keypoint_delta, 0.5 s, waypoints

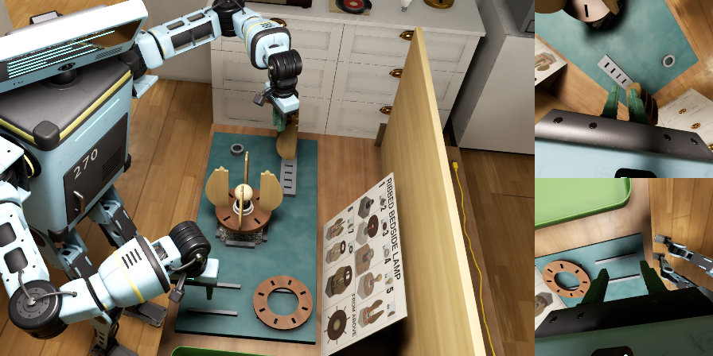R -116 1122 640, 1 100 1, -100 1 7, 56. L 83 1028 1139, -1 100 0, -48 -1 88, 17. Base. Camera 1282, 4 74 67, 100 -5 0

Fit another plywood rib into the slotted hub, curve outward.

R500499500 L548536577523500504483499495 B500500500
